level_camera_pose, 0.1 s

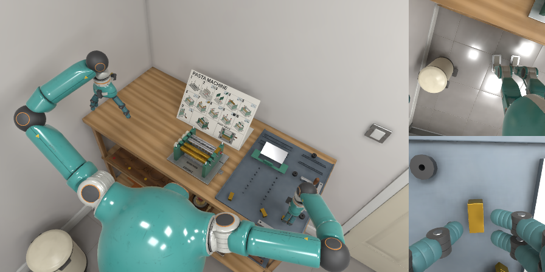R 453 1185 519, 0 100 1, -49 1 -87, 26, tips 0 -22 146, 12 21 146, -12 21 147. L -323 841 795, 0 100 0, 95 0 -30, 126, tips 0 75 145, 12 -74 147, -12 -74 147. Base. Camera 1249, 5 78 63, 100 -6 0
R613796380500600501451501413026t500500500i500500500m500500500 L419710449500600500595500470126t500500500i500500500m500500500 B500500500

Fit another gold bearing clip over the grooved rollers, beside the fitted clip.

R613797380500600501451501413026m500499500
